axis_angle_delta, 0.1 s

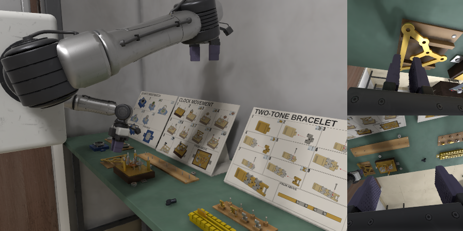R 607 22 452, 0 0 -100, 0 -100 0, 94. L 408 405 55, -27 0 -96, 1 -100 0, 18. Base. Camera -39 -776 424, 53 83 -17, 84 -54 -2

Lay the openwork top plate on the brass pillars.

right position: 0.0 0.0 0.0
left position: -0.1 0.5 -0.5; rotation: -0.07 0.74 0.67 0.6
